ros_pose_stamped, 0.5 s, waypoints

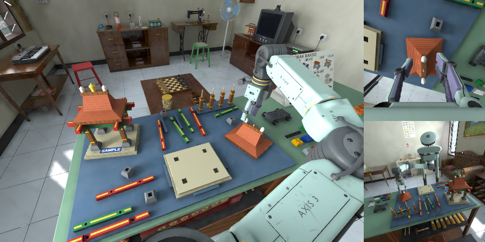R 740 -324 153, 0 0 -100, 60 -80 0, 54. Base. Camera 240 -5 567, 75 -4 -66, -6 -100 0
pose: {position: {x: 0.7398, y: -0.3236, z: 0.1525}, orientation: {x: -0.948, y: -0.319, z: -0.001, w: 0.001}}
gripper: {position: 0.0543}
base: {forward: 0.0000, left: 0.0000, turn_left: 0.000}

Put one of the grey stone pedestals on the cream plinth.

pose: {position: {x: 0.7970, y: -0.3107, z: 0.1367}, orientation: {x: -0.969, y: -0.249, z: 0.000, w: -0.001}}
base: {forward: -0.0006, left: -0.0003, turn_left: 0.000}
